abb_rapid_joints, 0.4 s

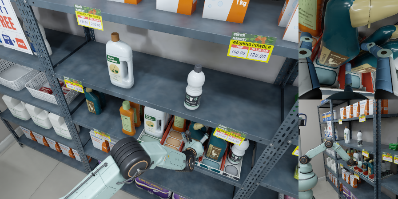R joints 33 51 87 -45 -36 117, 698 -340 117, 91 -12 -40, -10 -99 5, 106, tips 0 -97 140, 37 22 147, -37 22 146. Torso joints 313. Base. Camera -39 -378 1071, 66 30 -69, 41 -91 0
MoveAbsJ [32.8,51.0,86.8,-44.7,-35.8,117.4], vmax, fine, tool0;
g_MoveTo 106.1;
Set_thumb [0.0,-96.6,139.6];
Set_index [37.5,22.1,146.8];
Set_middle [-37.2,21.7,146.4];
Set_torso [313.2];
Set_base [0.0,0.0,0.0];

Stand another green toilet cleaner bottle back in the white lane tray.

MoveAbsJ [36.0,47.1,97.6,-42.4,-42.8,112.0], vmax, fine, tool0;
g_MoveTo 105.7;
Set_thumb [0.0,-96.5,139.6];
Set_index [36.9,22.7,146.7];
Set_middle [-37.4,21.6,146.4];
